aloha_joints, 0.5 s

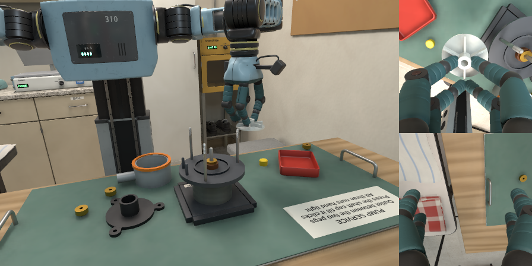R joints 111 54 -102 103 -77 93 138, 470 -233 243, 0 0 -100, 0 100 0, 112, tips 19 -66 131, 19 66 131, -19 66 131, -19 -66 131. L joints 101 76 -102 113 -88 87 -16, 427 334 160, 1 -1 -100, 60 -80 1, 11, tips 18 12 131, 19 -15 132, -19 -5 130, -19 5 130. Torso joints 744. Base. Camera 966 146 322, -93 15 -33, 17 98 -4
[1.762, 1.322, -1.785, 1.976, -1.541, 1.513, -0.279, 0.10, 0.018, 0.012, 0.131, 0.019, -0.015, 0.132, -0.019, -0.005, 0.130, -0.019, 0.005, 0.130, 1.944, 0.938, -1.781, 1.792, -1.337, 1.615, 2.406, 1.00, 0.019, -0.066, 0.131, 0.019, 0.066, 0.131, -0.019, 0.066, 0.131, -0.019, -0.066, 0.131, 0.744, 0.000, 0.000, 0.000]

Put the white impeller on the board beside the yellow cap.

[1.547, 1.377, -1.888, 1.934, -1.703, 1.249, -0.348, 0.00, 0.018, -0.007, 0.123, 0.019, 0.015, 0.116, -0.019, 0.017, 0.117, -0.019, -0.017, 0.117, 1.944, 0.938, -1.781, 1.792, -1.338, 1.615, 2.407, 1.00, 0.019, -0.066, 0.131, 0.019, 0.066, 0.131, -0.019, 0.066, 0.131, -0.019, -0.066, 0.131, 0.744, 0.000, 0.000, 0.000]
